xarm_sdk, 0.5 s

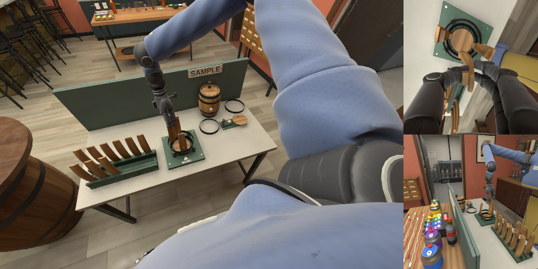R 694 -165 284, -20 -1 -98, -98 -10 20, 3, tips 0 -13 176, 15 13 178, -15 12 177. Base. Camera 124 -43 890, 54 -31 -79, -50 -87 0
arm.set_servo_cartesian([694.2, -165.1, 283.9, 168.7, 0.6, -84.0])
arm.set_gripper_position(16)
arm.move_thumb(0.0, -13.1, 175.8)
arm.move_index(15.2, 12.6, 177.5)
arm.move_middle(-15.2, 12.0, 177.4)
base.move(0.0, 0.0, 0.0)

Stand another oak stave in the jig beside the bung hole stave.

arm.set_servo_cartesian([645.2, -265.9, 284.2, 168.8, 0.1, -73.3])
arm.set_gripper_position(0)
arm.move_thumb(0.0, 9.3, 164.1)
arm.move_index(15.2, -3.9, 170.1)
arm.move_middle(-15.2, -4.6, 170.2)
base.move(0.0, -0.1, 0.0)
